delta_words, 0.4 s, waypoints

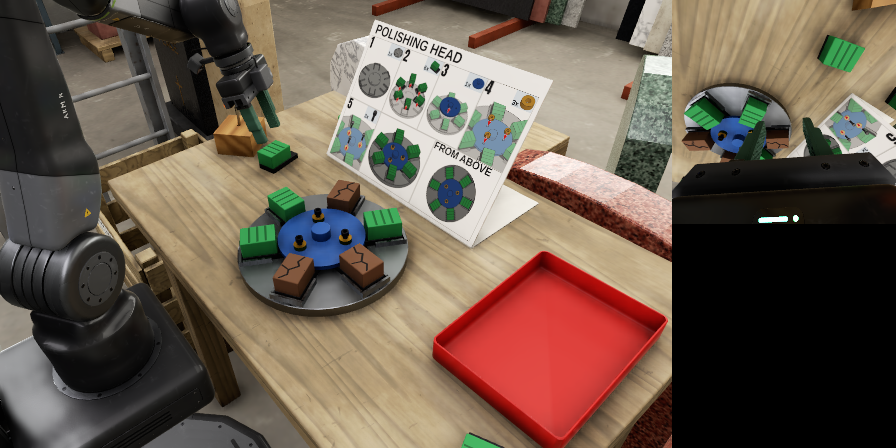R -157 472 858, 26 96 -8, 30 -1 95, 50. Base. Camera 631, -4 64 77, 100 6 0

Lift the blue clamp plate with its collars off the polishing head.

R right 73 down 17 near 130 tipaway 4 cw 4 tipleft 12 B500500500
